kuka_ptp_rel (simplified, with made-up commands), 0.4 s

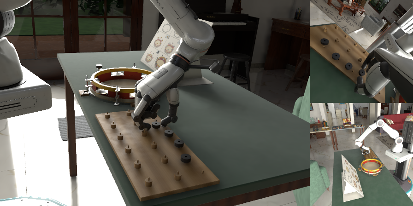R joints 35 42 94 -43 94 134, 401 -327 8, 0 1 -100, -98 18 0, 19, tips 24 38 155, 24 95 156, 9 62 105, -14 57 94, -31 55 85. Torso joints 489. Base. Camera -146 -936 426, 61 69 -38, 76 -64 6

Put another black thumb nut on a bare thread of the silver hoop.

GRIP(10.4)
SET_thumb({thumb_x 0.0, thumb_y 4.0, thumb_z 0.0})
SET_index({index_x 0.8, index_y -6.1, index_z -0.3})
